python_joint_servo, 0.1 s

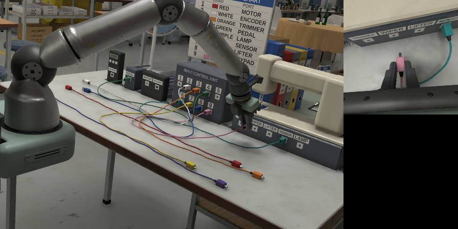R joints 38 54 18 76 -7 24 -18, 712 -296 874, 49 -5 -87, -11 -99 0, 15. Torso joints 514. Base. Camera -615 -978 1364, 75 58 -32, 64 -76 14
arm.servo_j([0.660, 0.946, 0.321, 1.327, -0.130, 0.413, -0.315])
arm.gripper.move(0.015)
torso.move(0.514)
base.move(0.000, 0.000, 0.000)

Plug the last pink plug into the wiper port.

arm.servo_j([0.671, 1.034, 0.377, 1.214, -0.150, 0.469, -0.410])
arm.gripper.move(0.000)
